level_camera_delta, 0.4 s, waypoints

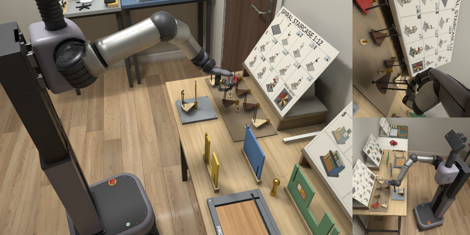R 172 729 955, 16 84 -52, 98 -17 4, 0, tips 14 31 90, 17 42 92, 6 38 53, -8 36 47. Base. Camera 856, -3 67 74, 100 5 0

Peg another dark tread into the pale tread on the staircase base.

R479405493500487500500t501504498i500496498m500500500r500500500 B500500500
